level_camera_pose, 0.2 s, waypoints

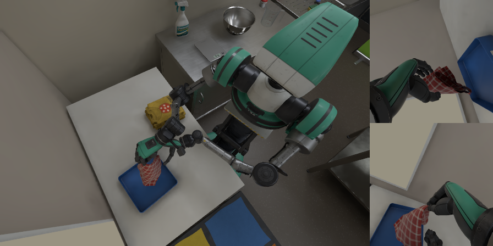R -133 780 180, -24 93 -30, -85 -34 -40, 0, tips 9 40 125, 17 49 125, 3 53 127, -13 47 121, -27 49 109. L -85 887 227, -52 39 -76, 85 16 -50, 60, tips 15 -9 125, 21 -84 125, 4 -85 125, -13 -86 122, -26 -84 111. Base. Camera 1916, 5 90 43, 100 -5 0
R467695295476593470415466460000t500500500i500500500m500500500r500500500l500500500 L479722307448539424585516450060t500500500i500500500m500500500r500500500l500500500 B500500500

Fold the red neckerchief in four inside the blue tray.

R467695295477593470416466459000t509527489i502486494m502489495 L478722306448539424585516450061t500501500m500500499r500499500l499496499
